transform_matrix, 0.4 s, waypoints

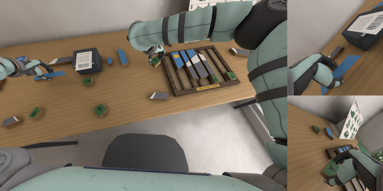R 567 -34 857, 0 0 -100, 62 -78 0, 41, tips 13 12 105, 20 65 106, 6 65 105. L 452 480 858, 0 0 -100, -97 -26 0, 25, tips 13 -20 104, 20 -58 105, 6 -58 105. Base. Camera 192 6 1240, 41 3 -91, 5 -100 -1
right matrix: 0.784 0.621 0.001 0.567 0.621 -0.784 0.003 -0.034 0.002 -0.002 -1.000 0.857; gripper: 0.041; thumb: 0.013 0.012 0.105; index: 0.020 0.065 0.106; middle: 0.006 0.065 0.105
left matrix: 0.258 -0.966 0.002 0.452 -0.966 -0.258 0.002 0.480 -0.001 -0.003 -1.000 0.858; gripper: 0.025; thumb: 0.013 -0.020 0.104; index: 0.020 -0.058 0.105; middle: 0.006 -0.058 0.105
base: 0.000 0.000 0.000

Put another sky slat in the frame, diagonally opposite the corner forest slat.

right matrix: 0.785 0.620 0.000 0.557 0.620 -0.785 -0.006 -0.102 -0.004 0.005 -1.000 0.877; gripper: 0.026; thumb: 0.014 0.029 0.102; index: 0.019 0.056 0.105; middle: 0.006 0.056 0.104
left matrix: 0.081 -0.997 0.001 0.464 -0.997 -0.081 -0.007 0.421 0.007 -0.001 -1.000 0.915; gripper: 0.010; thumb: 0.014 -0.035 0.100; index: 0.019 -0.050 0.103; middle: 0.005 -0.051 0.103
base: 0.000 0.000 0.001
